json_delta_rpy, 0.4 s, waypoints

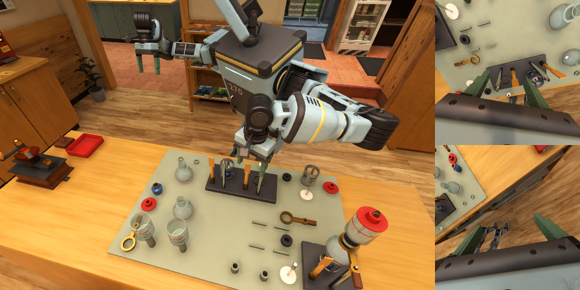R 422 -331 330, 22 21 -95, 30 -94 -14, 110. L 417 356 240, 1 0 -100, 18 -98 0, 74. Base. Camera 779 643 750, -45 -58 -68, -78 63 -1

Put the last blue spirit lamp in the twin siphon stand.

{"right": {"position": {"x": -0.1, "y": 0.6, "z": -0.1}}, "left": {"position": {"x": -0.1, "y": 0.3, "z": 0.2}}, "base": {"forward": 1.3, "left": 1.1, "turn_left": 10.9}}
